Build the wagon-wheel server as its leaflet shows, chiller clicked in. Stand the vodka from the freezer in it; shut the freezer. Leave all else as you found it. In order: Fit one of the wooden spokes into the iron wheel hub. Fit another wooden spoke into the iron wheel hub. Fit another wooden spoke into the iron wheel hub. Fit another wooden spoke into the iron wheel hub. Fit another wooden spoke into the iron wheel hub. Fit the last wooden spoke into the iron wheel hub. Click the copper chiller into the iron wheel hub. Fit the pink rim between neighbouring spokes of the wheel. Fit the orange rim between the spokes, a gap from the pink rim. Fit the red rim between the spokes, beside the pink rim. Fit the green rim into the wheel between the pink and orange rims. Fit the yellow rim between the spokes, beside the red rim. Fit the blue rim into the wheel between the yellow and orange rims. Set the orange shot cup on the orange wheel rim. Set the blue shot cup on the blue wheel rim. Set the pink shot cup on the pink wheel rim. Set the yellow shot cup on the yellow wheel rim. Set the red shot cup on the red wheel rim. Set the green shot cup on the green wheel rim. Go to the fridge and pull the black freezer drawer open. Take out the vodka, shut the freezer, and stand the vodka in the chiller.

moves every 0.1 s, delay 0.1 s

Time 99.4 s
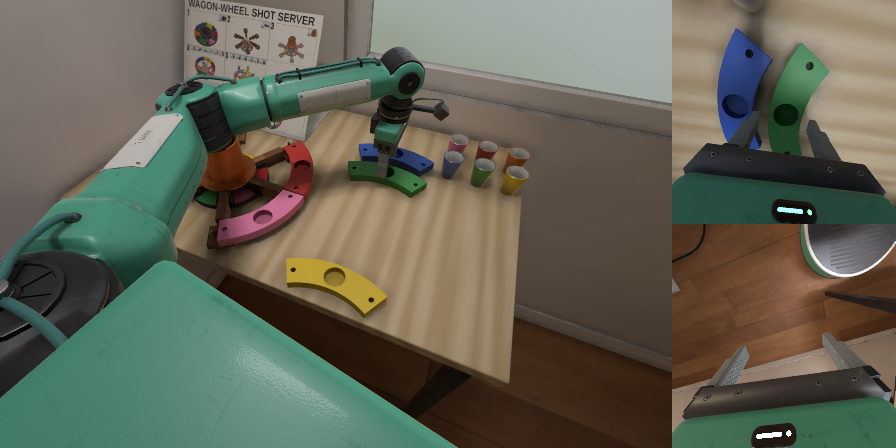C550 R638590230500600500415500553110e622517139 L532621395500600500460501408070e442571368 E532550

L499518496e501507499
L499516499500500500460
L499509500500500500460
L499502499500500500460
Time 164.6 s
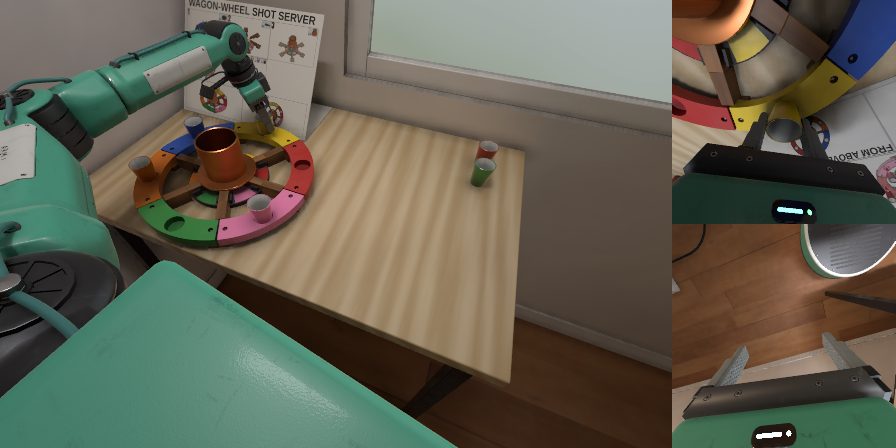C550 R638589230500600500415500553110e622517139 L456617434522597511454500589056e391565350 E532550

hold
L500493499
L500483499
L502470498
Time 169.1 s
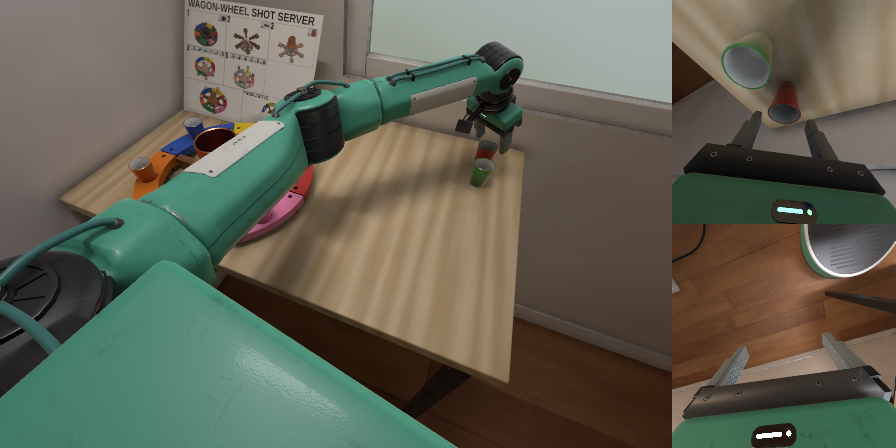C550 R637590230500600500415500553110e622517139 L597615408539590520454500589065e490570359 E532550

L499512499500500500460
L499506500500500500460
L499501500500500500460
L498499500500499499490
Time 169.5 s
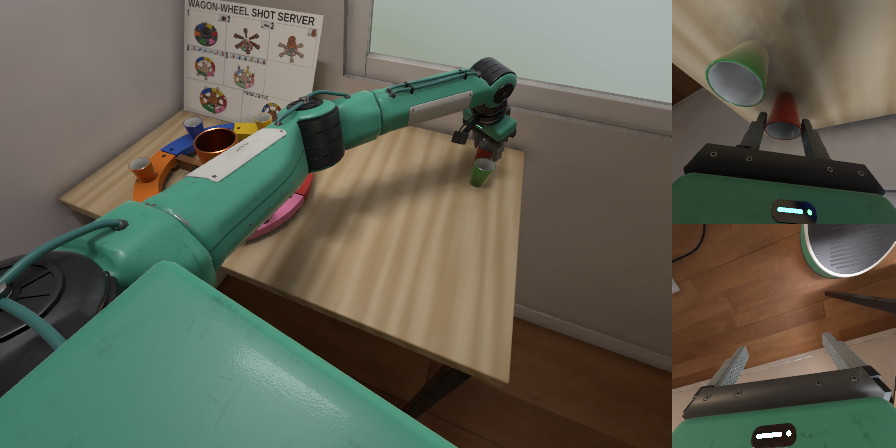C550 R637590230500600500415500553110e622517139 L597621408538590520454500589046e490573358 E532550

L498497499500499499490
L498488499500500500490
L497476499
L486467498500498500500e485483508
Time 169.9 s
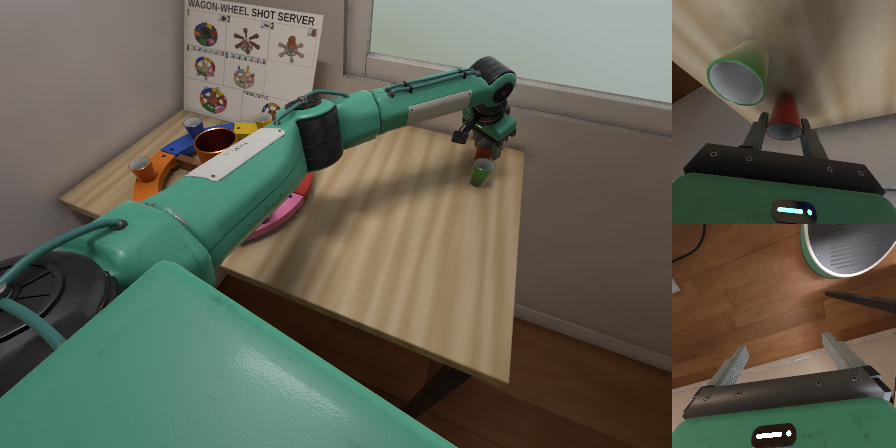C550 R637590230500600500415500553110e622517139 L597619408539590520453500588046e489572359 E532550

L471464497500496500500
L454474497500494500500
L443488495499493500500
L438498495499492500500
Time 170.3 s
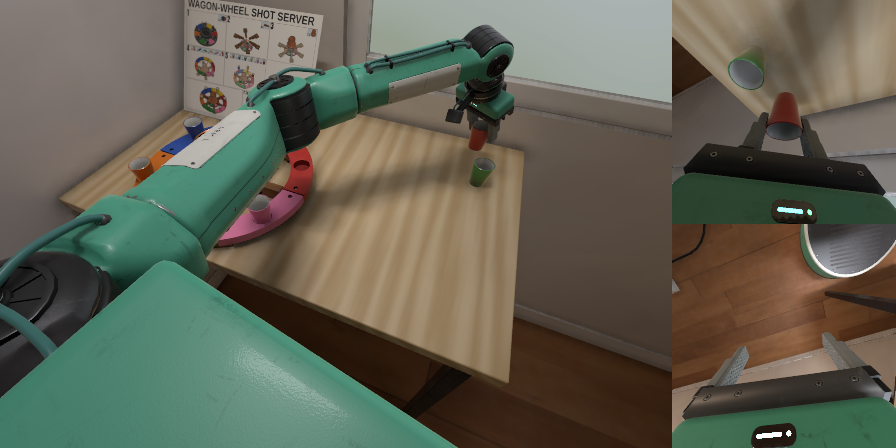C550 R637590230500600500415500553110e621517139 L585606407538590523448500586046e476567365 E532550

L437500495499491501500
L438501494500491501500e442502503
L438501494500492500500e443500500
L437501495499492500500e442501496
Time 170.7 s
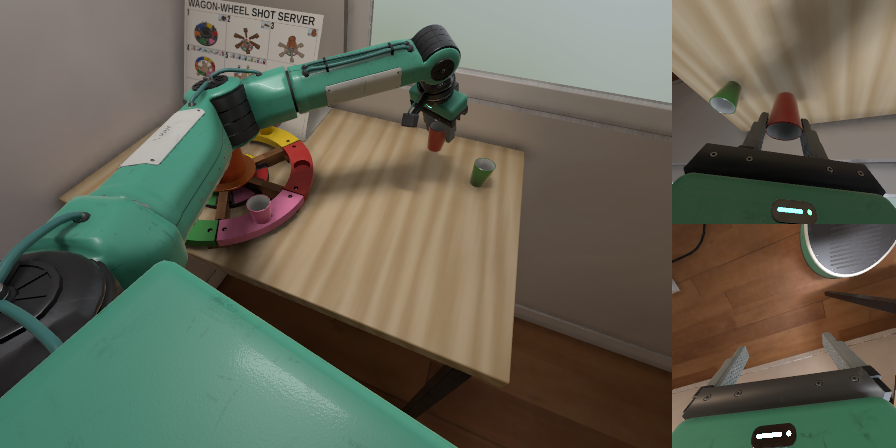C550 R637590230500600500415500553110e622517139 L560606405534590527438500578046e450569368 E532550

L436502495499492500500e445501493
L437502494500492500500e444500489
L438502494500494500500e446499486
L438501494500496500500e445498482
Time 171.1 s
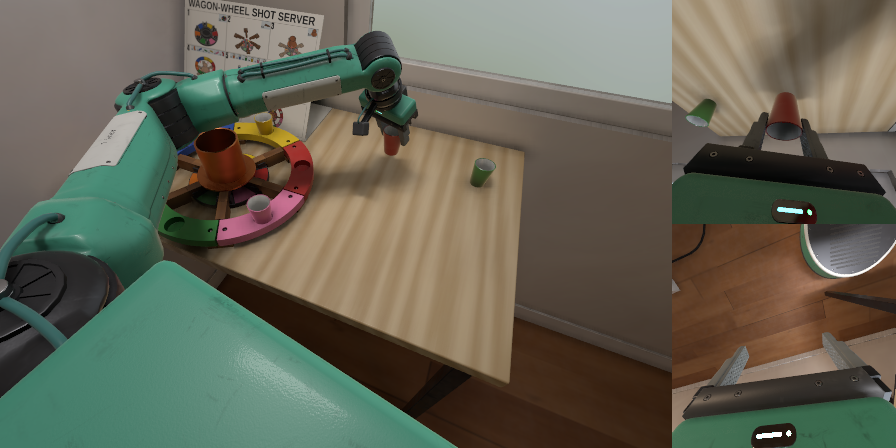C550 R638590230500600500415500553110e622517139 L533607403531590531429500570046e425569365 E532550

L438502494500497500500e447495479
L438501494
L439501494
L444501494
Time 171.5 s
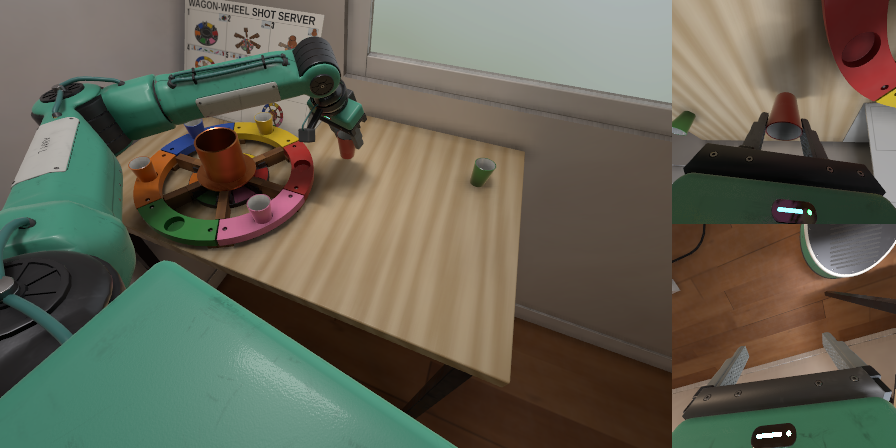C550 R638589230500600500415500553110e622517139 L507607401530590533426500567046e401566356 E532550

L450501495
L463500496
L475500497
L488500498
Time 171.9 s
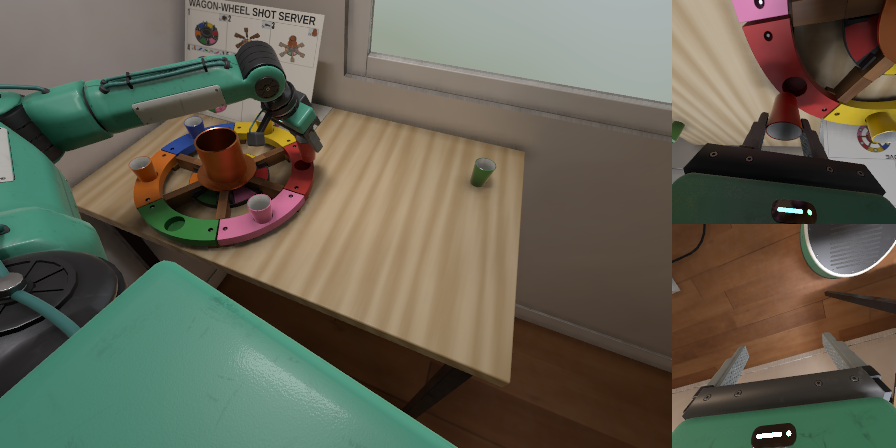C550 R638589230500600500415500553110e623517140 L486608400530590533426501567046e384563344 E532550

L496499499
hold
hold
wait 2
L501499499
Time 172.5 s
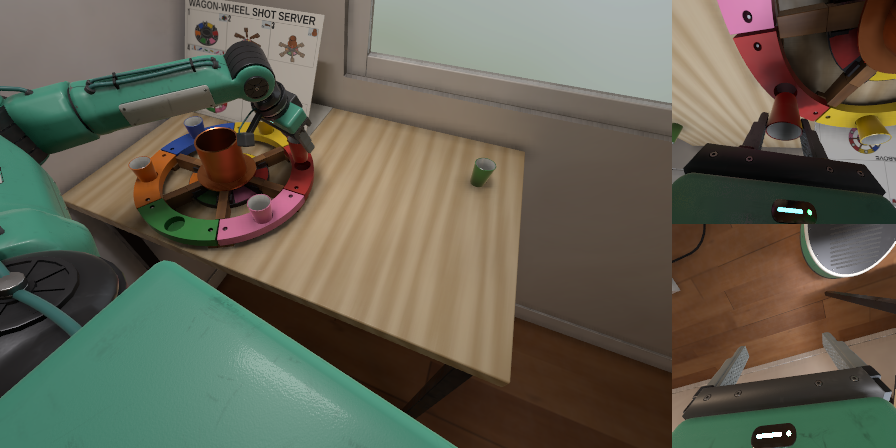C550 R638589230500600500415500553110e623517140 L482608399530590532426501567046e381562342 E532550

hold
hold
L500499499
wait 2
L500508498
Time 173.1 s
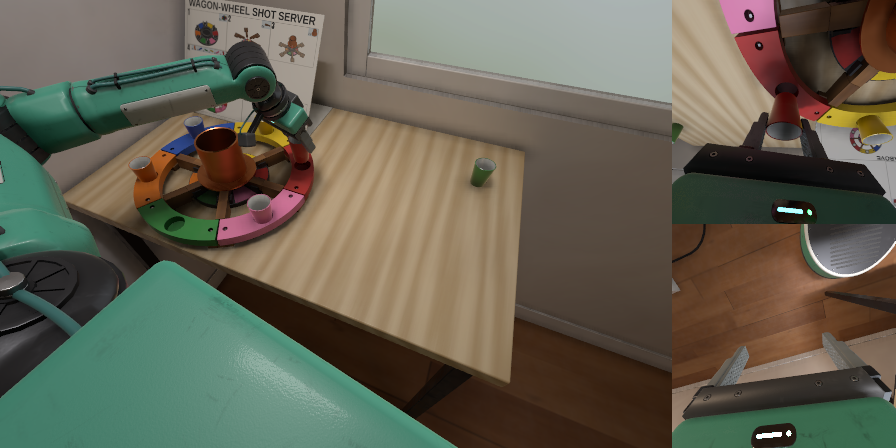C550 R638589230500600500415500553110e623517140 L483608399530590532426500567046e381562342 E532550

L500515498
L500516498
L499512499
L499510499
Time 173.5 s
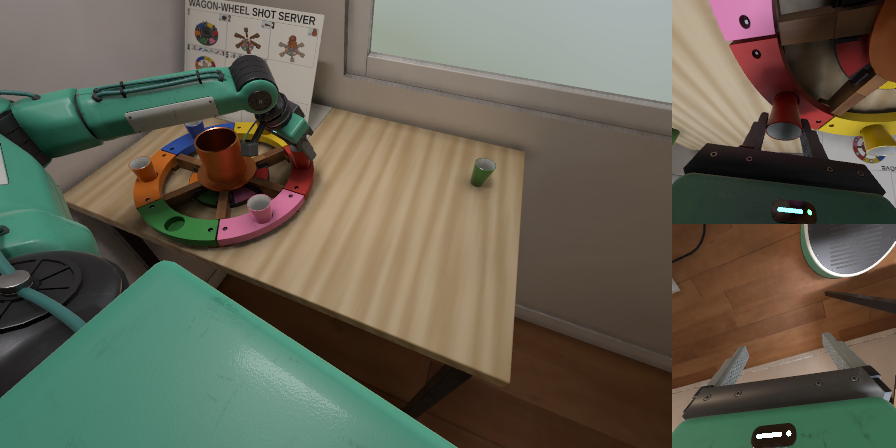C550 R638589230500600500415500553110e623517140 L483614399530590532426501567046e381563342 E532550

L499508499
L500504499
hold
hold
L500502499499500500519
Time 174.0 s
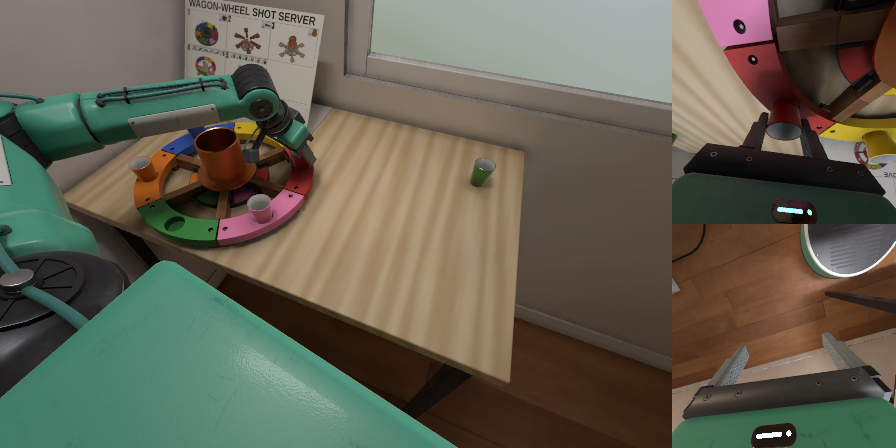C550 R638590230500600500415500553110e623517140 L483616399530590533426500567046e381564342 E532550

hold
L499500500500500500500
hold
L499492499
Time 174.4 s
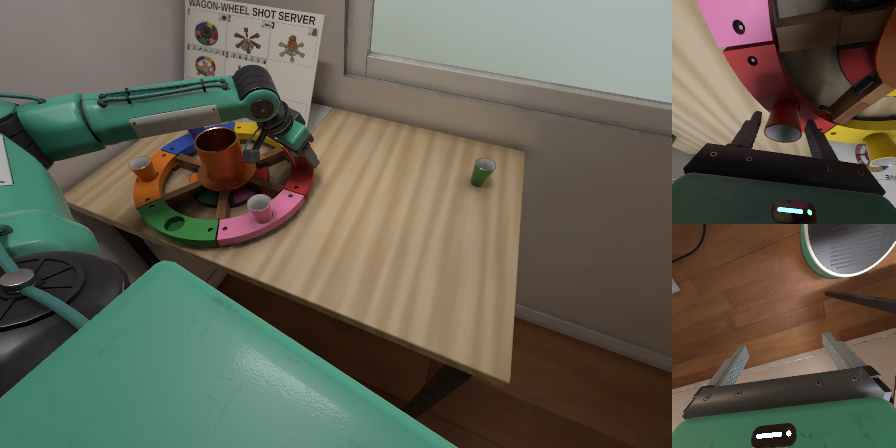C550 R638589230500600500415500553110e622517140 L483617399529590532426500567065e381564342 E532550

L500482499
L502470499
L505458499e506492506
L518463497498499501500e519493517
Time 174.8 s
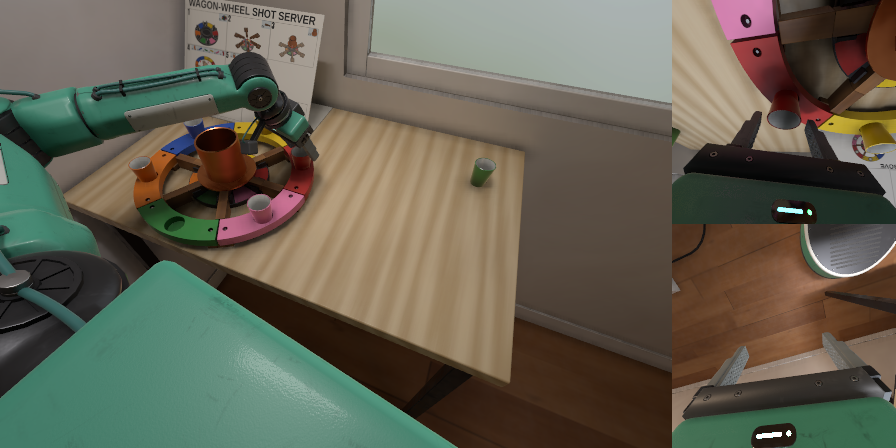C550 R638589230500600500415500553110e623517140 L483610399530590532426500567065e382563343 E532550

L539483496495498503500
L554500496494498504500
L558505496494498504500
L558505495494497504500
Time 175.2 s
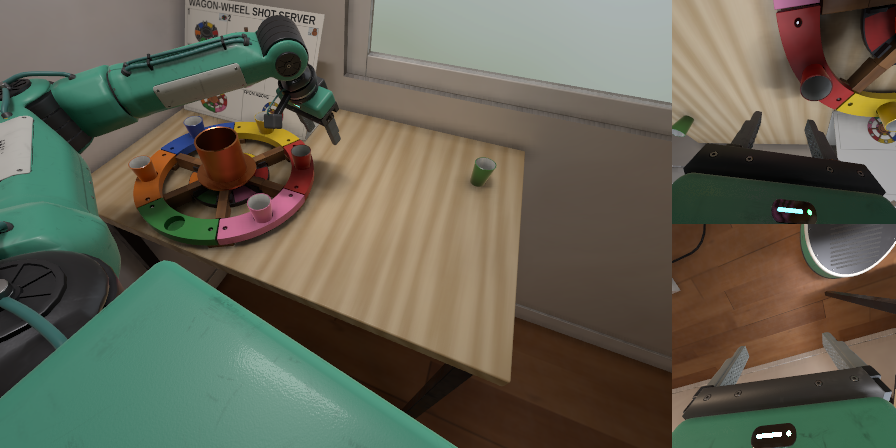C550 R638589230500600500415500553110e623517140 L498601398525593527424501565065e396563354 E532550

L557505494494497504500
L557506494495498504500
L558506495495498504500
L558506495494497504500e567498513
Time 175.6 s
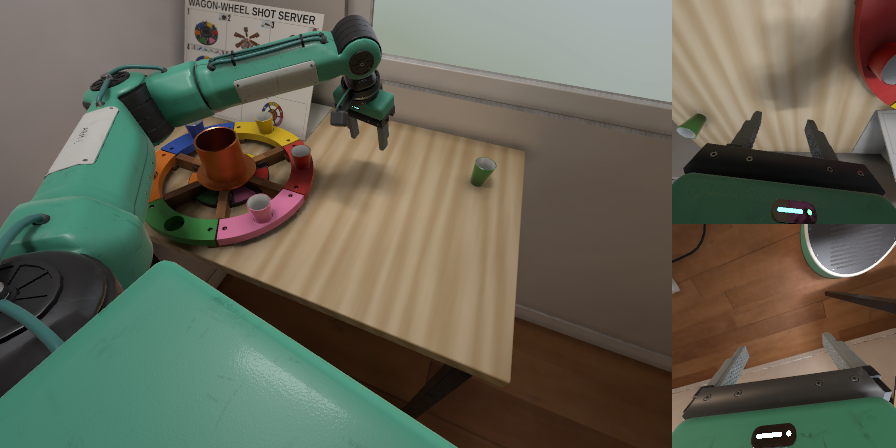C550 R638589230500600500415500553110e622517139 L523604395518596520422502562065e423566365 E532550

L557506495494497504500
L557505495495497504500
L556505495495498504500
L556505495495498504500
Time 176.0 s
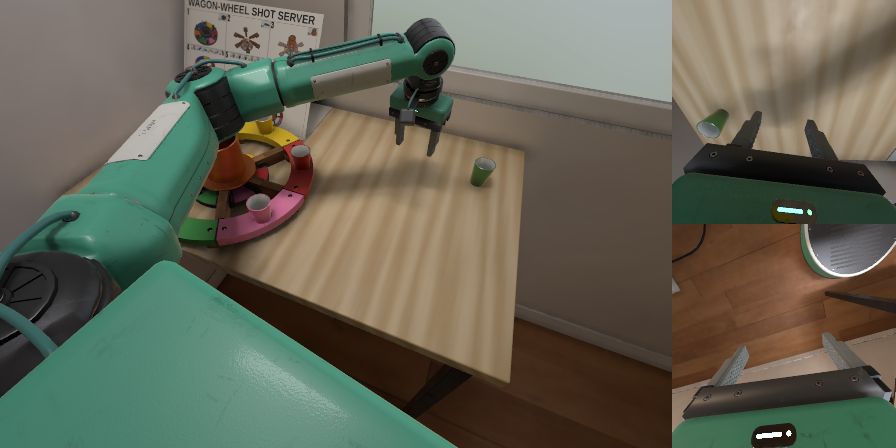C550 R638589230500600500415500553110e622517139 L549607393510599512419502558065e452565368 E532550

L557506495495497504500
L554505495495497504500
L549504496496498503500e566491478
L540503497497498502500
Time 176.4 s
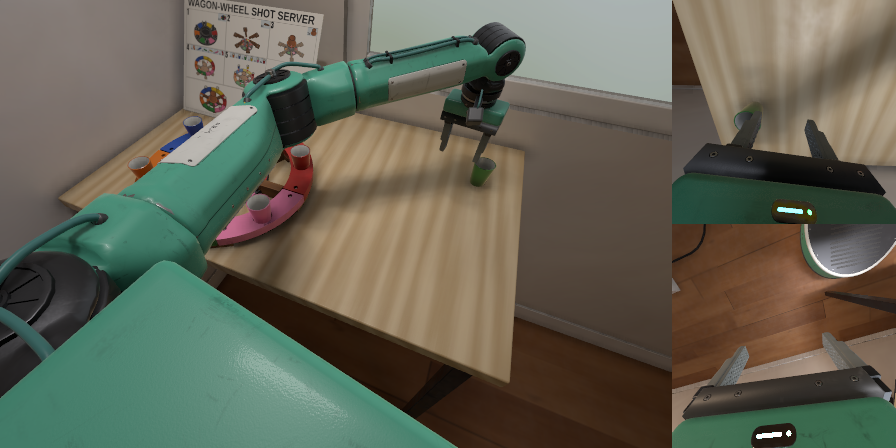C550 R637589230500600500415500553110e622517139 L573610391503600504417500555065e482564363 E532550

L527502498498499502500
L515501499499499501500
hold
L499499500
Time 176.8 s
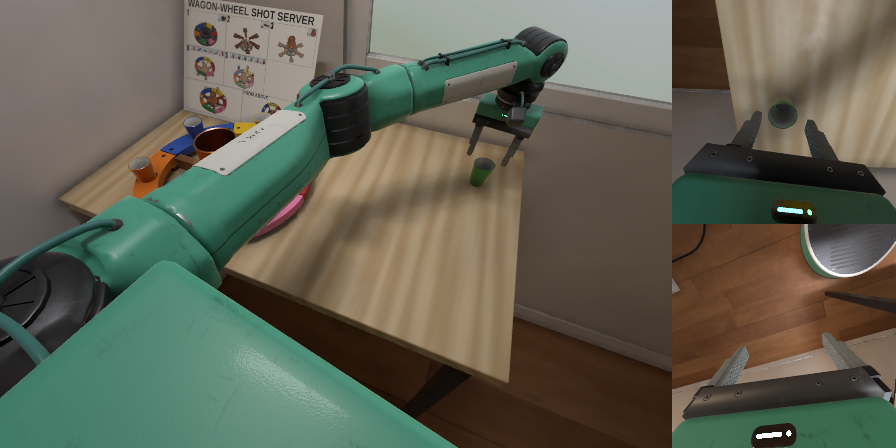C550 R637590230500600500415500553110e621517139 L587611389499600500415499553065e500562354 E532550

hold
hold
hold
hold
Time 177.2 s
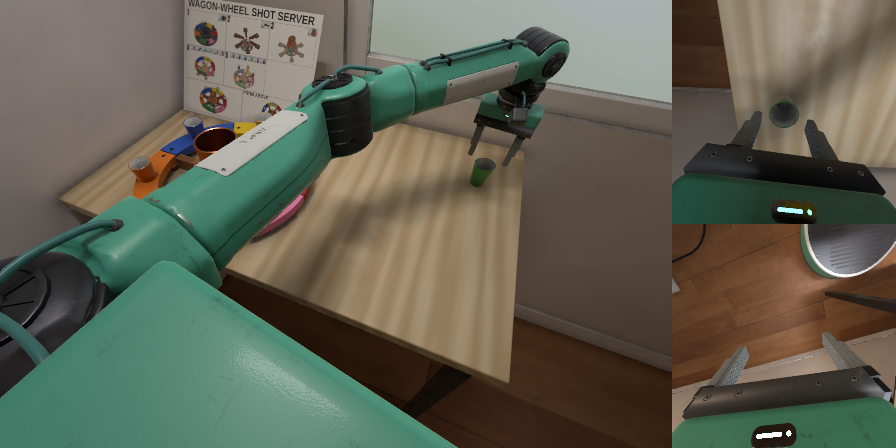C550 R637590230500600500415500553110e622517139 L587611389500600500415500553065e500562354 E532550

L498499501
hold
hold
hold
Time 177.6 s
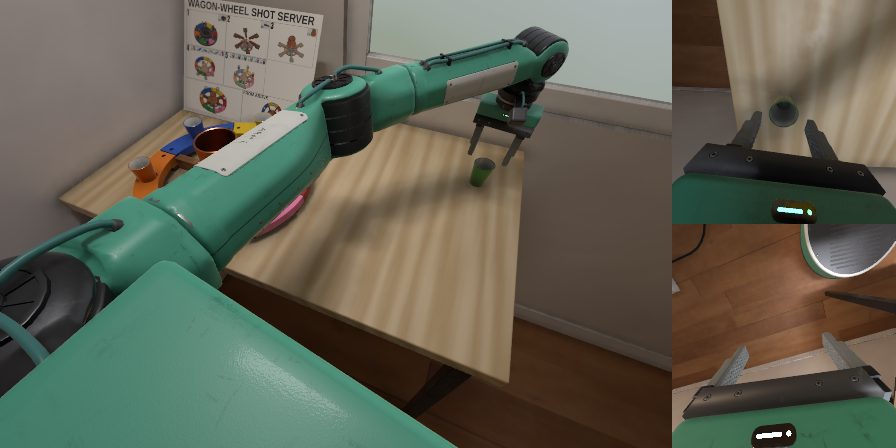C550 R637590230500600500415500553110e622517139 L587611390500600500415500553065e500562354 E532550

L498505498
L497512497
L496517498500501499500
L498518499
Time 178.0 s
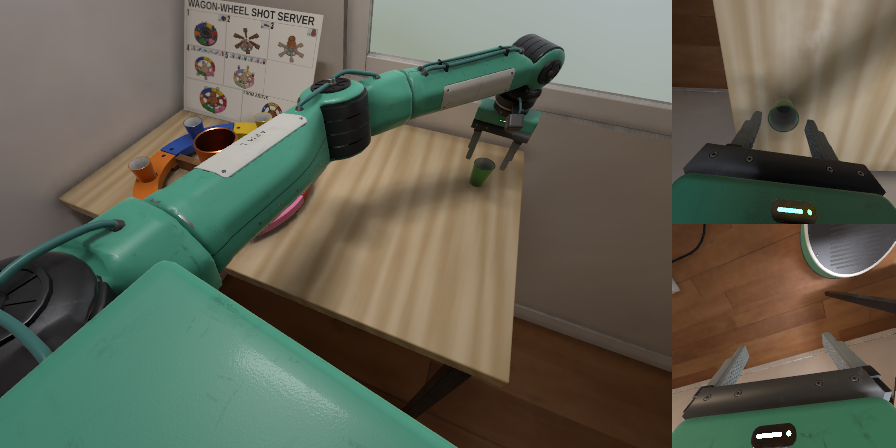C550 R637590230500600500415500553110e622517139 L586615389500600500415500553065e500563355 E532550

L498515500
L499511500500500500460
L498506499500500500460
L499501499500500500460
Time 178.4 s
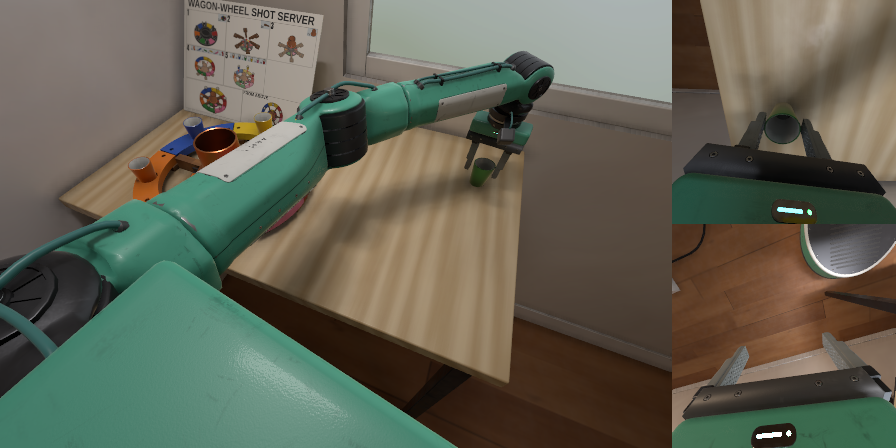C550 R637590230500600500415500553110e622517139 L586621389500600500416500554046e499567355 E532550

L499500500500500500490
L498499500500500500490
L494490499500500500490
L488480497
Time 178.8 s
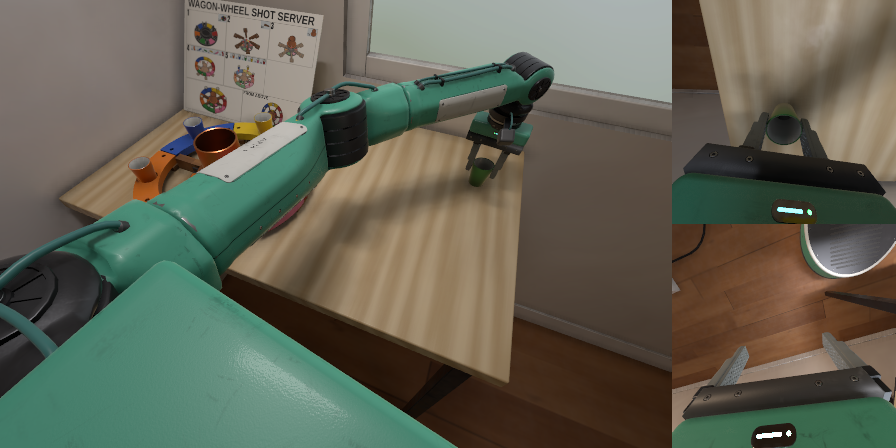C550 R637590230500600500415500553110e621517139 L586620389500600500416500554045e498567355 E532550

L471477493e466494517
L455481489e450497523
L444485487
L441487486
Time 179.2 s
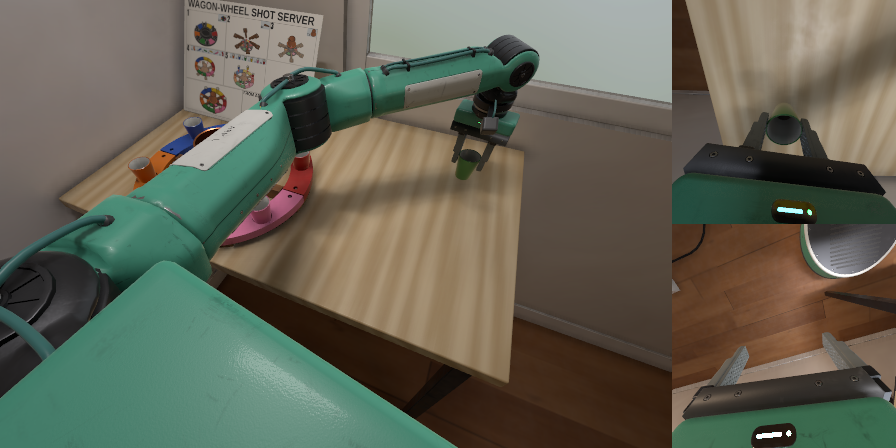C550 R637589230500600500415500553110e622517139 L572612386500600501416500554045e484565362 E532550

L439488485
L439488485
L439488486
L439488486e443496501
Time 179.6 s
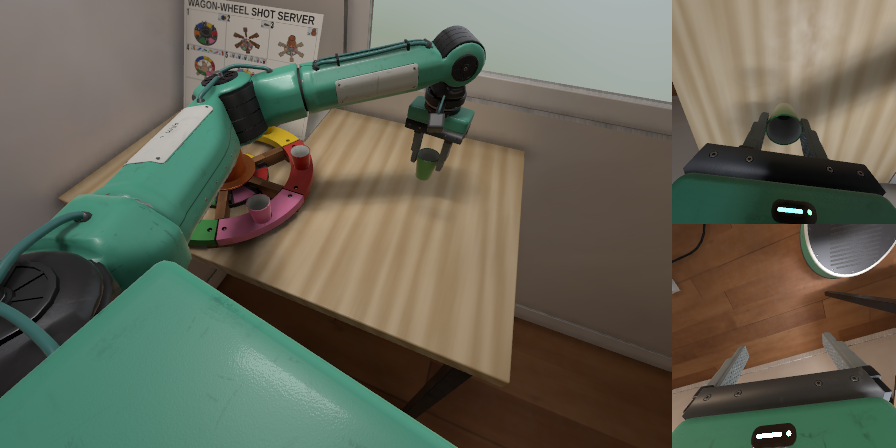C550 R637589230500600500415500553110e622517139 L547607380500600501416500554045e458567368 E532550

L439489486
L439489485
L439489485
L439488485
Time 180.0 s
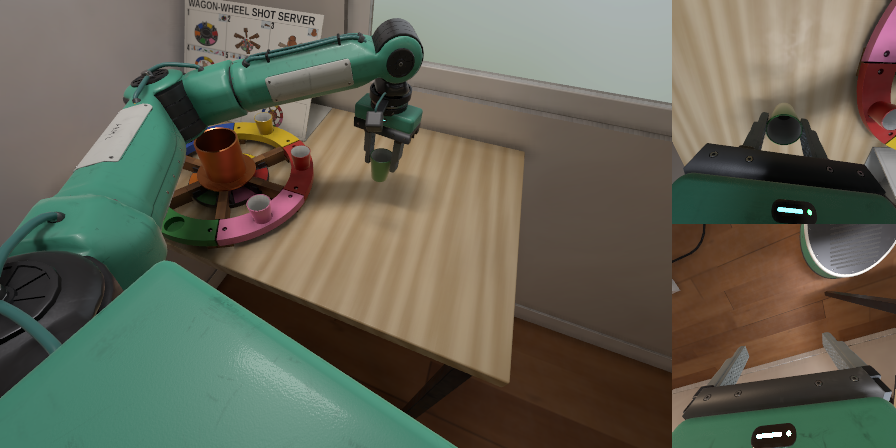C550 R638590230500600500415500553110e622517139 L521603374500600500416500554045e433566367 E532550

L440488486
L440488486
L439489485
L439489485e443488469
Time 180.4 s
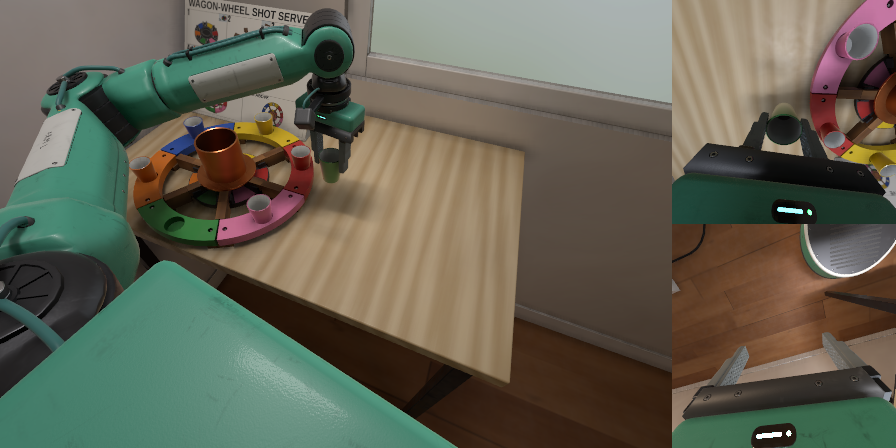C550 R638590230500600500415500553110e622517139 L496598369500600500416500554045e408564360 E532550

L440490486
L440492486
L439496485
L439499485
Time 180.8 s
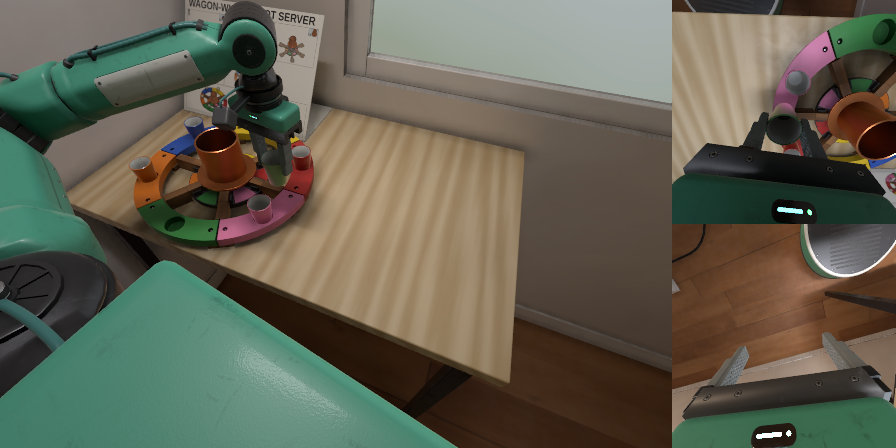C550 R638590230500600500415500553110e622517140 L470595363500600500416500554045e383559344 E532550

L440505485
L441510486
L443516486
L445520486e471486437
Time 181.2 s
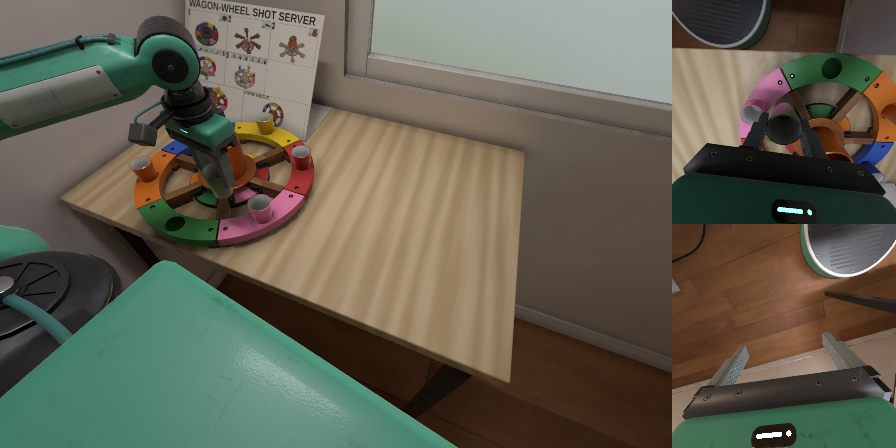C550 R638590230500600500415500553110e623517140 L441599357501600499416501554045e359551312 E532550

L449521488
L454520489
L466516491
L478510494
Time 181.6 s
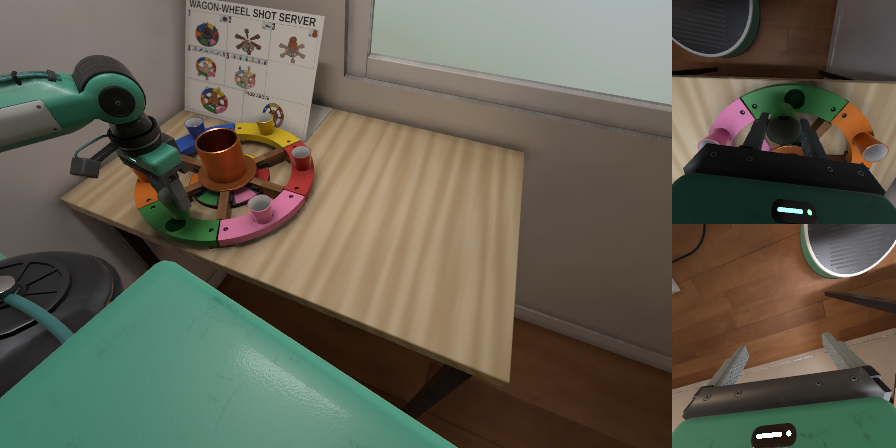C550 R638590231500600500415500553110e623517140 L423607353501600499416501554045e353547294 E532550

L489504497
hold
hold
L500499500
hold
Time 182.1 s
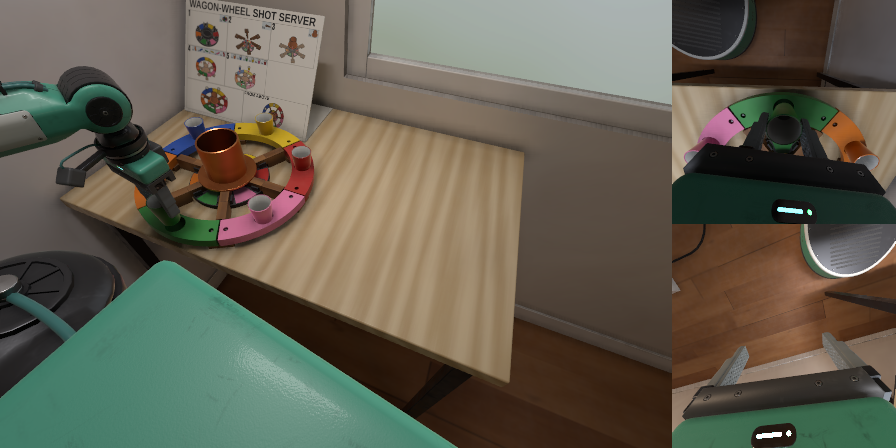C550 R638590231500600500415500553110e623517140 L419609352500600499416501554045e352545288 E532550

L500499499501500500500
L500503499
L500510500
L500513500
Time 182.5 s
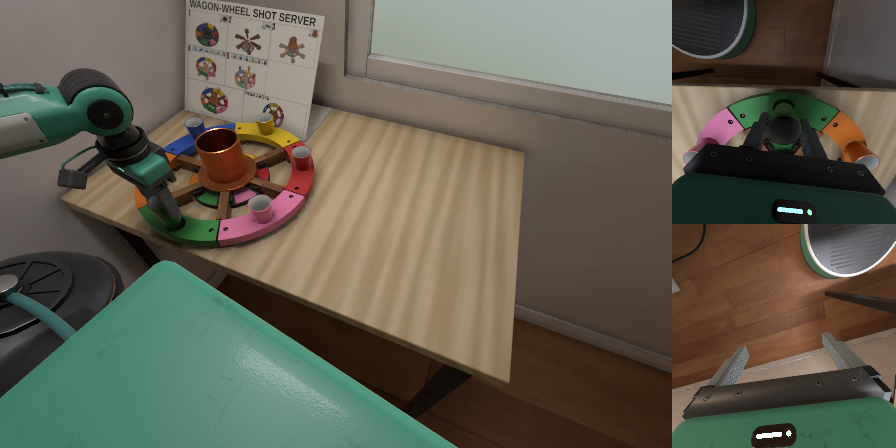C550 R638590231500600500415500553110e623517140 L419611352500600500416500554045e352545288 E532550

L500512500
L500510499
L500509499
L500506499
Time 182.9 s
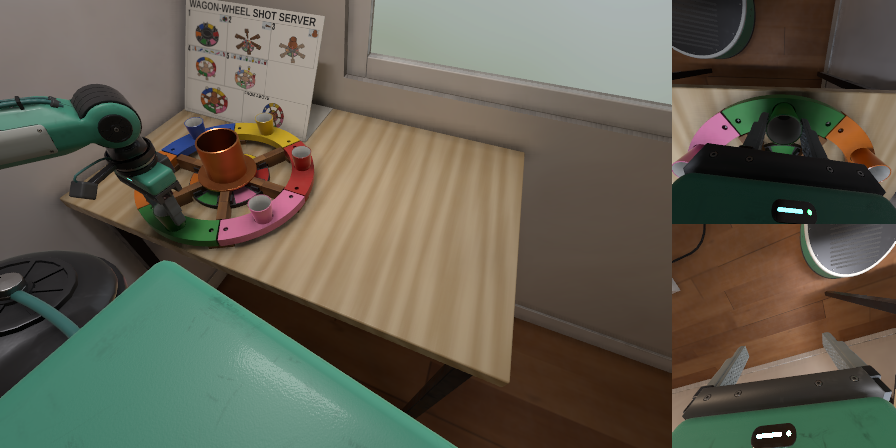C550 R638590231500600500415500553110e623517140 L419616352500600500416500554045e352545289 E532550

hold
hold
L499501499500500500519
hold
hold
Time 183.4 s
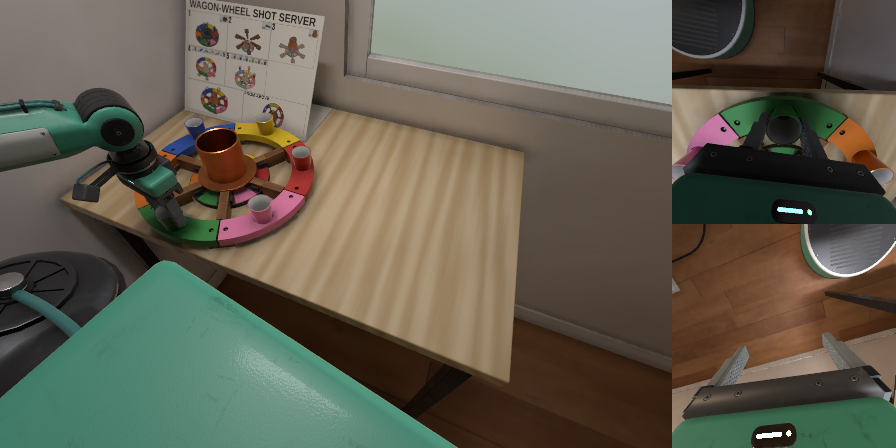C550 R638590231500600500415500553110e623517140 L419617352500600500416500554054e352545290 E532550

L500499500
R500499499500500500460 L500497500
R500499499500500500460 L500488499
R500500499500500500462 L500477499
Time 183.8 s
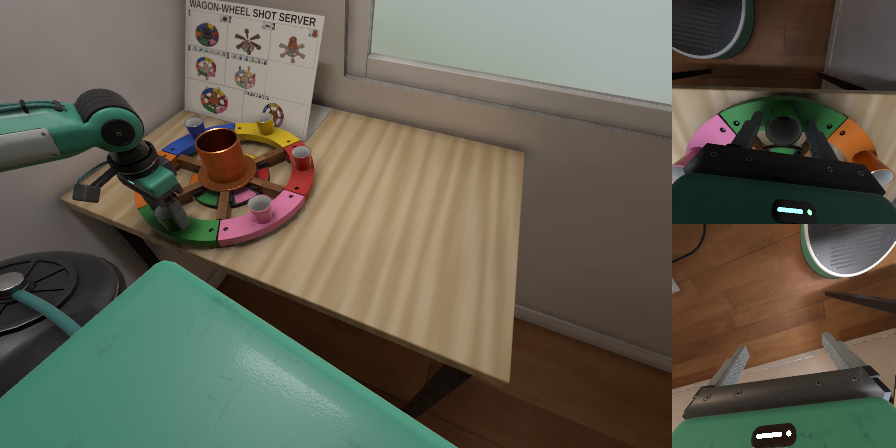C550 R638590231500600500415500553100e623517140 L419617352500600500416500554064e352545290 E532550

L503464499500498500500e499504498
L510457499500496500500e501508507
L528464499500490500500e506509527
L546477500500483500500e512512548
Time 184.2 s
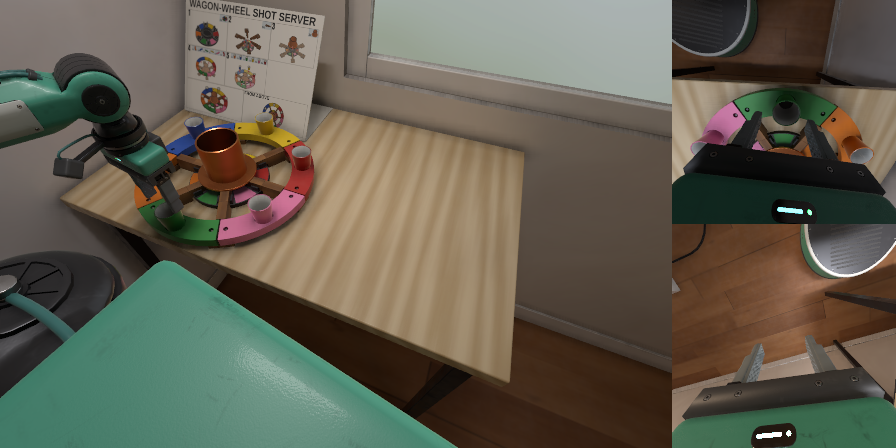C550 R638590231500600500415500553062e623518140 L423601353500600500413500550064e353547294 E532550

L556485501499480500500
L558488502500479500500
L558490501500479500500
R499499499 L558489500500478499500
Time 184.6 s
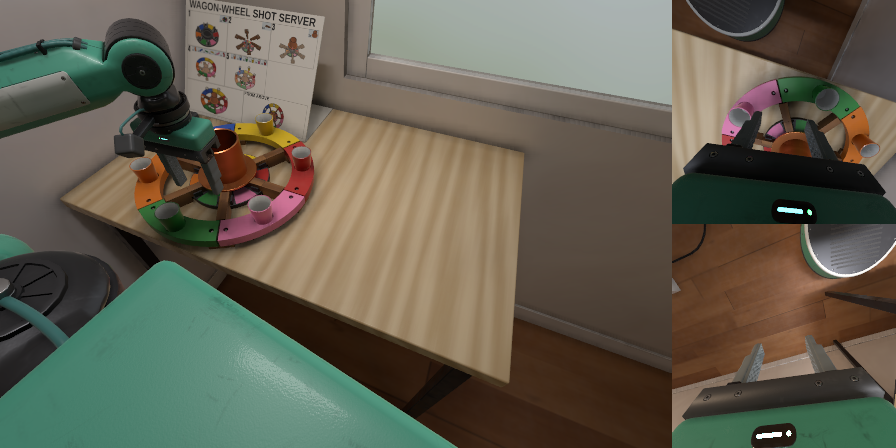C550 R638590231500600500415500553062e623517140 L443595353499600500403499526064e360552314 E532550

L557489500500478499500
L557489501500478499500
L557489501500479500500
L557489501500479500500
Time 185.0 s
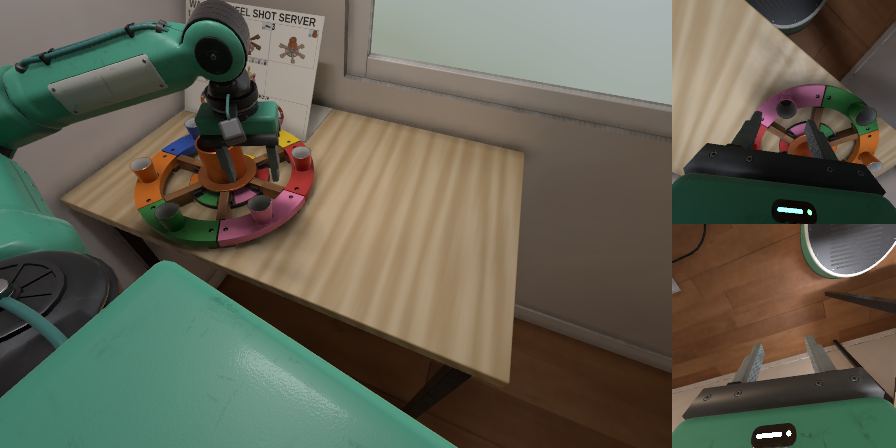C550 R638590230500600500415500553062e623517140 L469591353499600500400500493064e379558341 E532550

L557489501500479499500e560500541
L557489500500478499500e557486534
Re501500501 L557489500500478499500e555476527
L557488501500479499500e556476522
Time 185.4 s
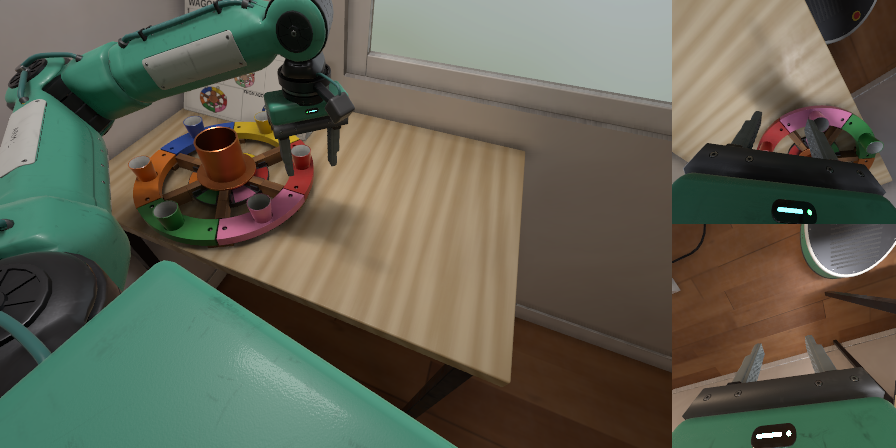C550 R638589230500600500415500553062e623517140 L494585353499600500407499462064e405557359 E532550

L557489501500479499500e555474517
L556490501501479499500e556478513
L552490501501480499500e550477508
L546491501500483499500e542477504
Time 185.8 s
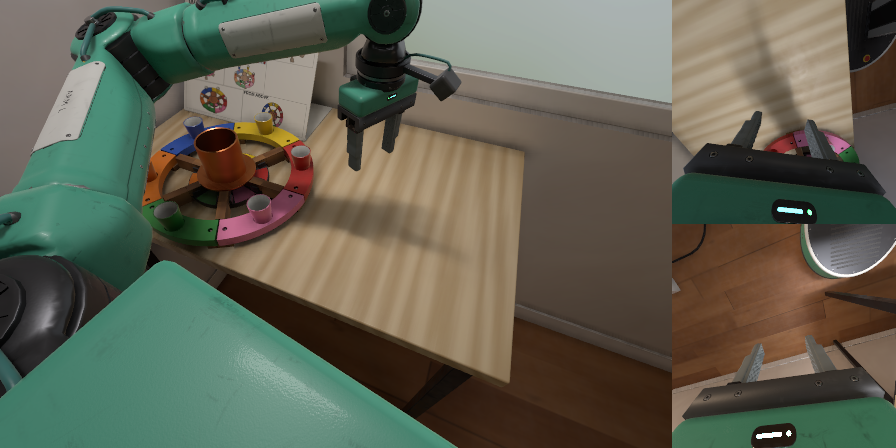C550 R638590230500600500415500553062e622517140 L519581354499600500424499435064e429546367 E532550

L533493501500487499500e532482501
L521495501500491499500e521494501
L509497500e511498500
L502499500e504500500
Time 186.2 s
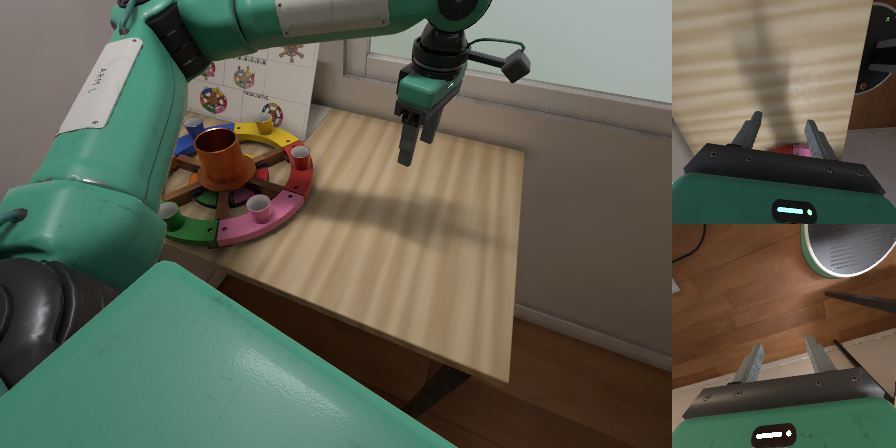C550 R638590230500600500415500553062e622517140 L535579354499600500439499421064e444539368 E532550

hold
hold
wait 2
R498499499
R497498499
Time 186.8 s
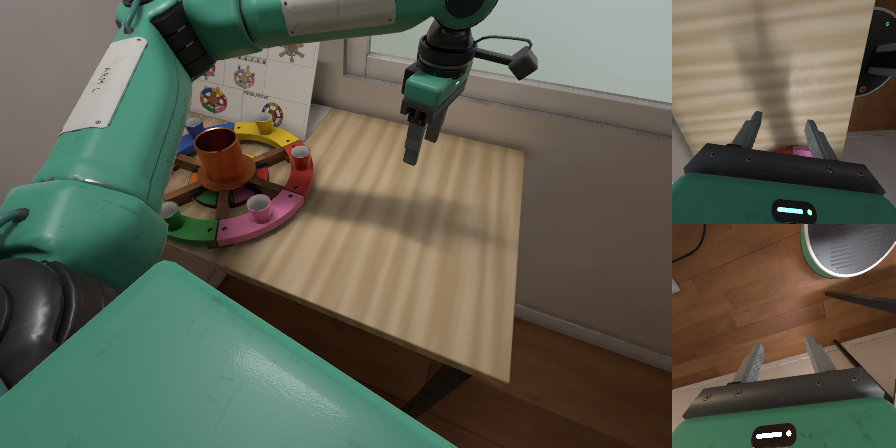C550 R638590230500600500415500553062e622517140 L536578354499600500439499421064e444539367 E532550

hold
hold
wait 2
R500500501501500500500
R501501502502501501500e505509500
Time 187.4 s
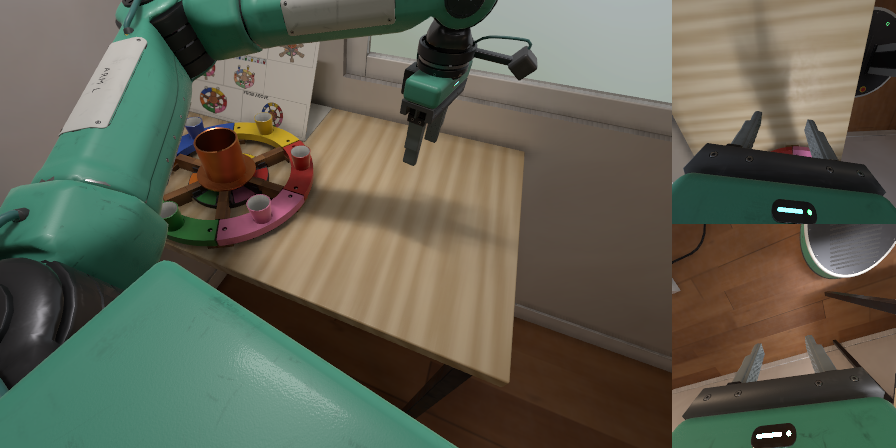C550 R637589230500600500415500553062e622517140 L536578354499600500439499421064e444539367 E532550

R503502504502502502500e509516500
R505503506503503502500e511521501
R506505509503504503500e514526503
R506507512504504504500e516531504
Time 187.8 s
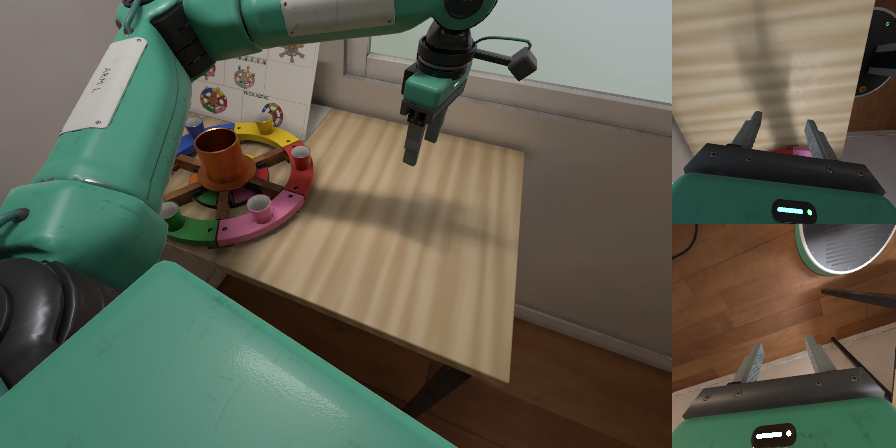C550 R639591232497600503417496556062e624523139 L536578354499600500439499421064e444539367 E532550

R506508515504504504500e517534505
R506509519504503505500e520539510
R505509523504503506500e522543516
R504509528504503506500e523542522
